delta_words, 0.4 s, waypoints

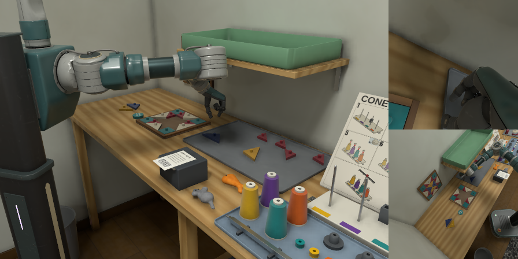R 75 494 1340, 0 100 1, 93 0 36, 12, tips 15 27 125, 15 66 125, 6 44 74, -10 41 66, -21 39 59. Base. Camera 558, -1 39 92, 100 3 0

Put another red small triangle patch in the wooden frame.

R right 121 near 88 cw 9t500500500i500500500m500500500r500500499l500500500 B500500500
